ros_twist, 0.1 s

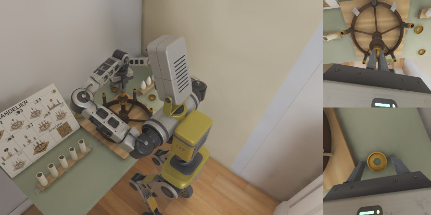R 621 -169 18, 9 47 -88, 98 -17 1, 76. L 371 0 283, 0 0 -100, -32 -95 0, 7. Base. Camera -285 627 1147, 36 -57 -74, -79 -61 8

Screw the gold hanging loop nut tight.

right_twist: {linear: {x: 0.000, y: 0.000, z: 0.000}, angular: {x: 0.00, y: 0.00, z: 0.00}}
right_gripper: {position: 0.076}
left_twist: {linear: {x: -0.003, y: 0.004, z: -0.001}, angular: {x: 0.00, y: 0.00, z: -2.06}}
left_gripper: {position: 0.001}
cmd_vel: {linear: {x: 0.000, y: 0.000}, angular: {z: 0.00}}
